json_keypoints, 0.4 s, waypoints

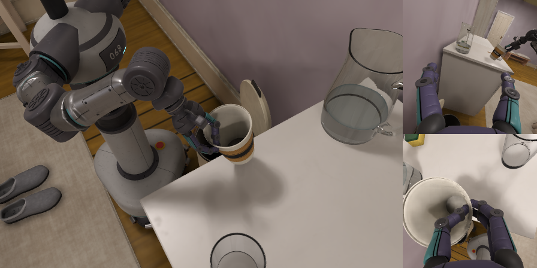R 494 -259 1033, 57 -4 -82, -35 -92 -20, 0, tips 0 -5 95, 8 4 96, -8 3 97. L 282 227 1054, 83 -56 -7, -53 -81 23, 83, tips 0 50 96, 8 -49 97, -8 -49 97. Camera 624 -541 1526, -27 50 -83, 93 36 -8
{"right": {"points": [425.3, -254.1, 1131.0, 497.7, -249.6, 1034.9, 490.8, -267.9, 1030.8], "thumb": [0.0, -4.9, 95.4], "index": [7.6, 4.1, 96.2], "middle": [-7.6, 3.1, 97.2]}, "left": {"points": [182.9, 294.2, 1062.1, 254.4, 184.9, 1065.5, 309.4, 269.0, 1041.9], "thumb": [0.0, 50.0, 96.0], "index": [7.6, -49.4, 96.7], "middle": [-7.6, -49.4, 96.7]}}

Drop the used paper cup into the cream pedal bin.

{"right": {"points": [405.5, -184.3, 1136.5, 473.3, -165.0, 1038.9, 470.1, -184.9, 1034.9], "thumb": [0.0, 5.9, 89.8], "index": [7.6, -3.1, 92.6], "middle": [-7.6, -7.3, 92.1]}, "left": {"points": [183.0, 294.5, 1062.2, 254.5, 185.2, 1065.6, 309.6, 269.2, 1042.0]}}
